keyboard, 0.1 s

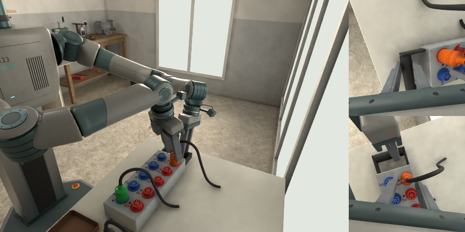R 13 483 620, 20 97 15, 59 0 -81, 47. L 51 557 712, -15 95 -28, -46 -32 -83, 30. Camera 587, 1 48 88, 100 -3 0

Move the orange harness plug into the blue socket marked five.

R> d1 f4 w1 L> x29
